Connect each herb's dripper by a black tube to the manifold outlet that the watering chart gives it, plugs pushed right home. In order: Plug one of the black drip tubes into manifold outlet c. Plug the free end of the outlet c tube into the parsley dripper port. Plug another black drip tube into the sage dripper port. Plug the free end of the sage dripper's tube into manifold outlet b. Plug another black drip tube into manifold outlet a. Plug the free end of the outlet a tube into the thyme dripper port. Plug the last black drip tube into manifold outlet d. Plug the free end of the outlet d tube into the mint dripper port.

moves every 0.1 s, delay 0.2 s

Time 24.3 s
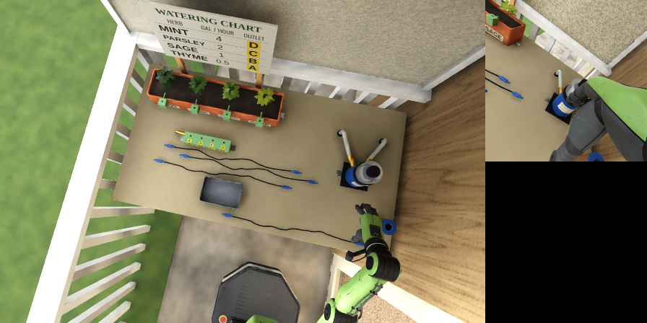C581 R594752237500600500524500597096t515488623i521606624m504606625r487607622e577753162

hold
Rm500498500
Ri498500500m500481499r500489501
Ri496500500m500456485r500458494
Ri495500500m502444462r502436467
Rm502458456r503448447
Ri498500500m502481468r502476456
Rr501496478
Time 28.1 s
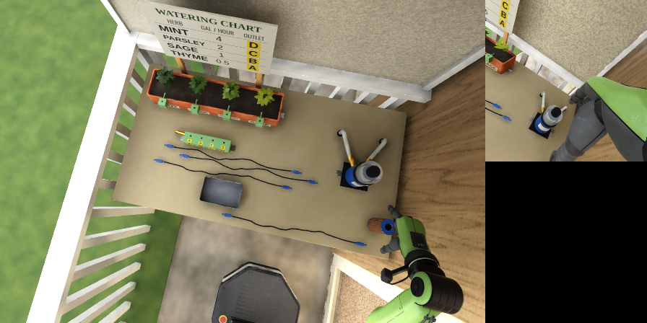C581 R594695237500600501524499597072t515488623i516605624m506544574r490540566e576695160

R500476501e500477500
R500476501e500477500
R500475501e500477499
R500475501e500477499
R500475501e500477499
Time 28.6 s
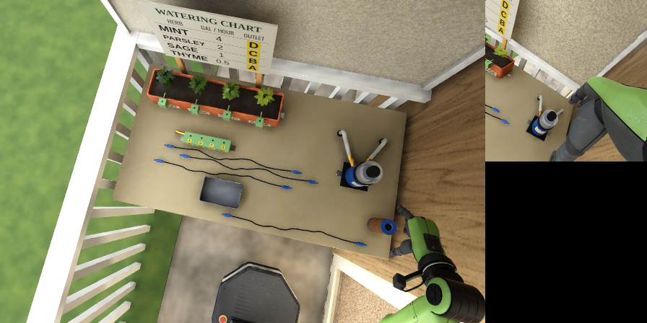C581 R594683237500600501524499597072t515488623i516605624m506544574r490540566e576683160

R500475501e500477499
R500475501e500477499
R500476501e500477500
R500476501e500477500
R500475501e500477500
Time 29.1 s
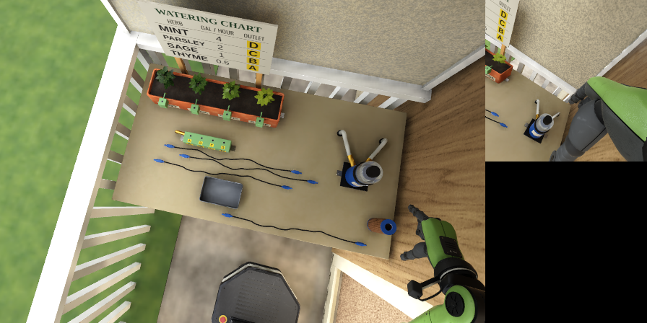C581 R594670237500600501524499597072t515488623i516605624m506544574r490540566e576670160

R500475501e500477500
R500476501e500477500
R500478501e500478501
R501481501e501481504
R501485501e501486505
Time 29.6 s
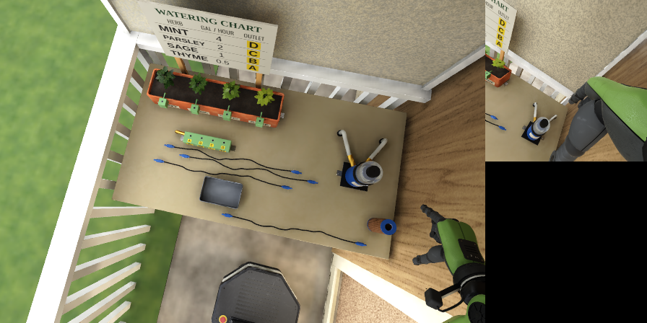C581 R594658237500600501524499597072t515488623i516605624m506544574r490540566e576658161

R500489501e501490502
R500492500e500493500
R499494499e500495500
hold
hold
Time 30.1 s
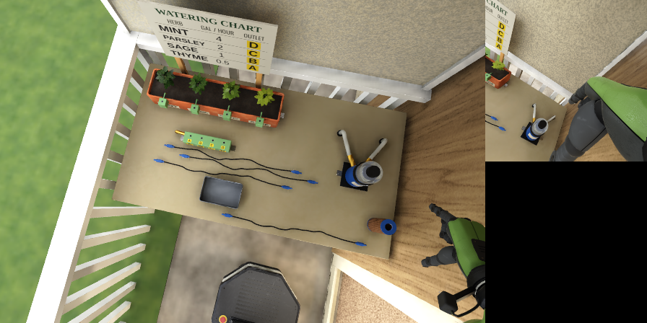C581 R594652237500600500524500597072t515488623i516605624m506544574r490540566e577653162

hold
R500500500 B500500501
B499500507
B498500517
B496500529
R498499501e499495495 B495500539
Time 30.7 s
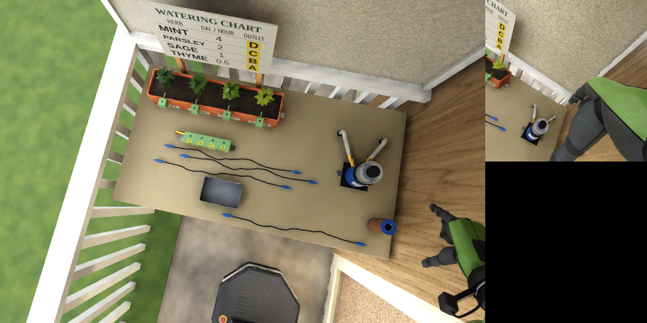C581 R593652238500600500522500597072t515488623i516605624m506544574r490540566e575653163

Re498494494 B493500547
R498499499 B492500555
B491500563
R498500500 B491499570
B490499575
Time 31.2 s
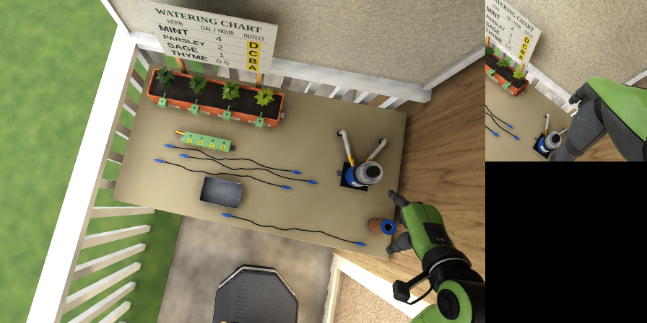C581 R567652246500600500506500600072t515488623i516605624m506544574r490540566e561651168

B489499579
B489499581
B489499583
B489499583
B489499582
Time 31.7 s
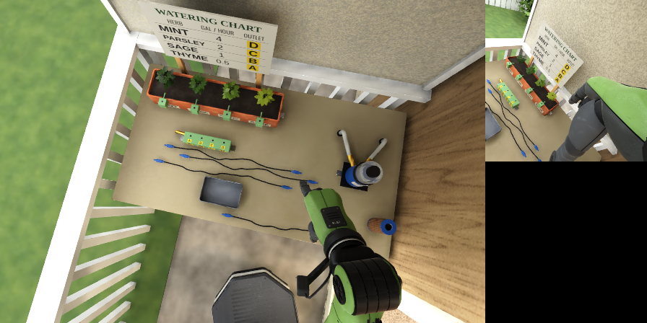C581 R521652249500600500478500597072t515488623i516605624m506544574r490540566e537651173

B489499579
B489499575
B490499569
B492499563
B493499555
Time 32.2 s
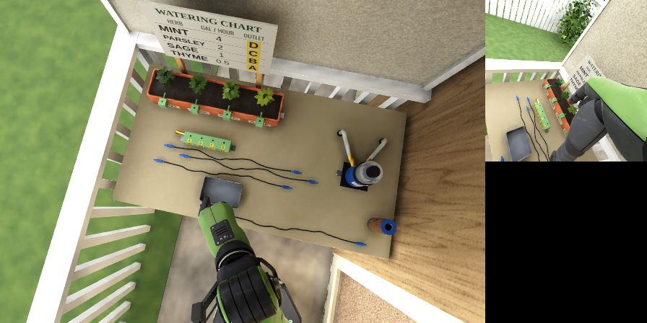C581 R475652239500600500451500587072t515488623i516605624m506544574r490540566e513651171

B493500547
R501500501 B494500538
B496500529
R502499500 B498500518
R501500501 B499500508
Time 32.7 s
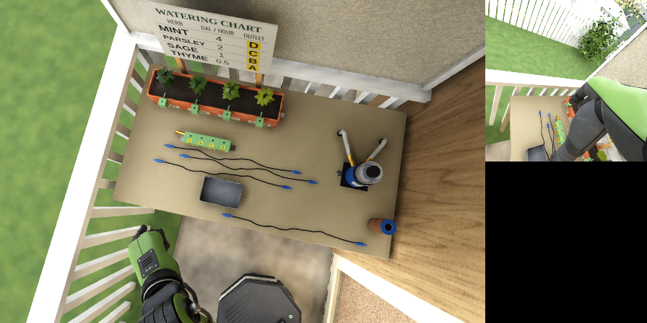C581 R450652227500600500436500577072t515488623i516605624m506544574r490540566e500651167

Re498505504
R502500501
R501500500
hold
hold
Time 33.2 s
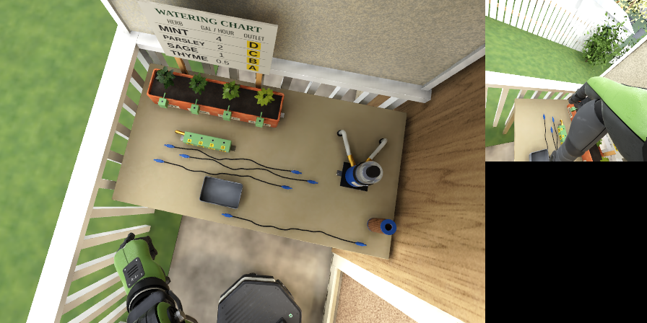C581 R447652226500600500434500575072t515488623i516605624m506544574r490540566e498653168

R498501505502500501500t500507501i499493501e495511507
R496502510505499503500t500512501i499489501
R494505514507499504500t500513501i500488501
R494507514509499504500t500513500i500487500
R497509512510499505500t500513500i500487500
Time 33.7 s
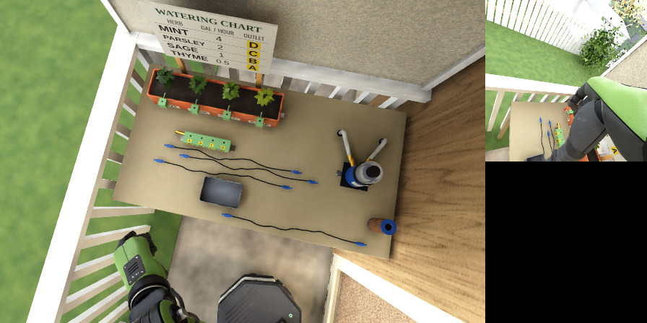C581 R445653229497600506434493575056t515499624i515595625m506544574r490540566e494661173

R499511510510500505500t500513500i500487500
R501514509510500505500t500513500i500487500
R503516507511500504500t500511500i500488500
R505519505511500504500t500509500i500489500
R508521503511501505500t500508500i500495500
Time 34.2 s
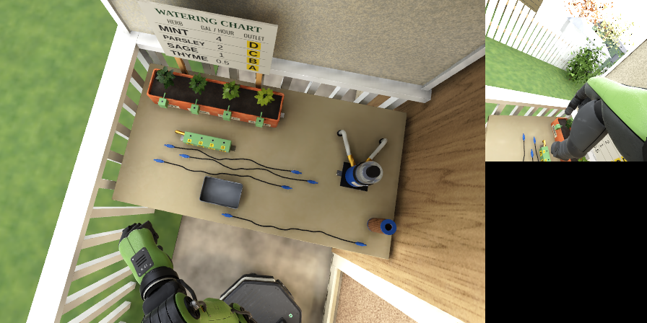C581 R445659235488596525435473571027t515517624i515575625m506544574r490540566e489683182

R511523500511501505500t500502500i500496500
R513526498510502504500t500503500
R516531496509502503500i500496499
R518536495509503503500t501509498i501490498m500500498r500500497
R522541493508503502500t500502500i500498500m501500500r500500499
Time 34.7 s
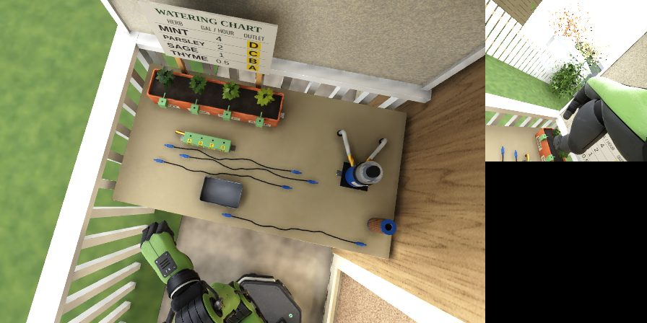C581 R450672236481588544440454565017t515524624i515568625m506544574r490540566e489710187

R524545492507504501500t500507499i500494499m500500499r500500498
R525548492504505500500t499497501i499506501m500500501r500500502
R525549493502505499500
R524548494500505498500m500500501
R523549496498506498500
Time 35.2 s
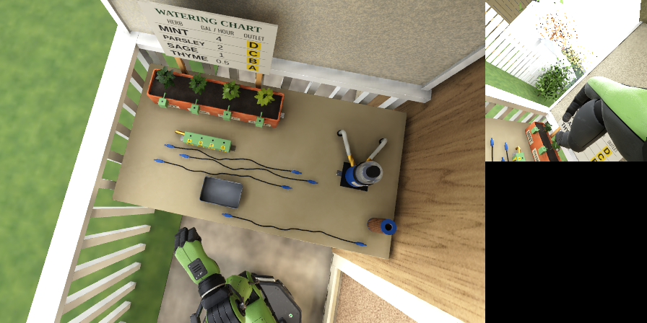C581 R463696233483582555446445564012t515528624i515566625m506544574r490540566e499740186

R522549498496506498500t500499500
R521549499495507498500
R520549501493507498500
R520550502492508497500
R520550503491508498500
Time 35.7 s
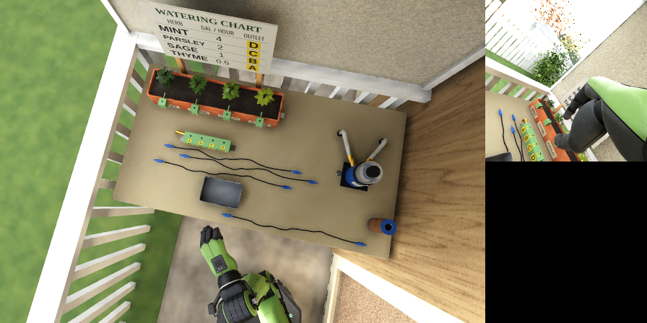C581 R475722231491586551452452573015t515526624i515568625m506544574r490540566e515760181

R519550504490509499500
R519550504489510499500
R519550504489511500500
R519550504489512501500
R518550504489513502500
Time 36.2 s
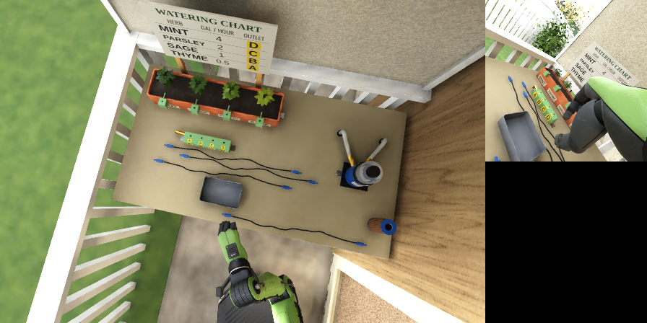C581 R485749233501594535465467588015t515526624i515568625m506544574r490540566e532771175

R518549504489514503500
R517546503490515504500
R516544503491516505500
R515541502492516506500
R513537502493516507500
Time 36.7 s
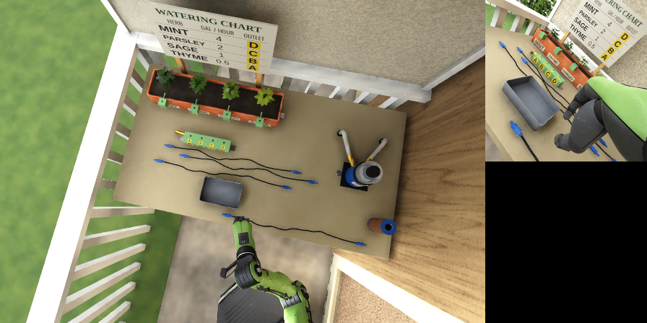C581 R494775234501599516491484598015t515526624i515568625m506544574r490540566e544776168

R511533502495515508500
R508527502496513507500
R506520501497511506500
R504514500498508504500
R503509500499505502500
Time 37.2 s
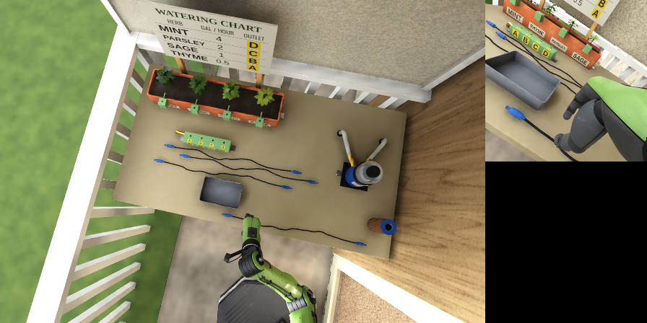C581 R499791235491599507518494598015t515526624i515568625m506544574r490540566e549779164

R501504500500502501500
hold
R500499500
hold
hold
R500500500
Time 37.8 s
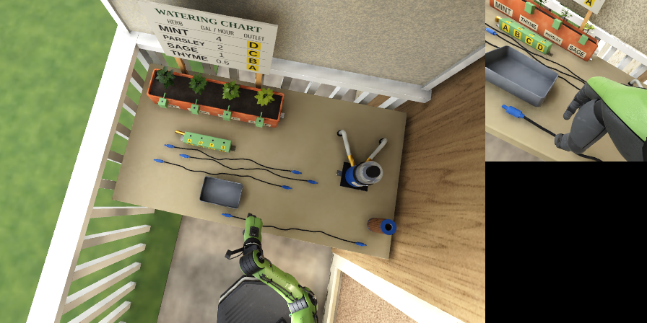C581 R500793235489599507522496597015t515526624i515568625m506544574r490540566e550779163

R497502502
R493506506500499501500
R489512509500498502500
R488518511499498503500
R489520510498499502500
R493519506498499501500
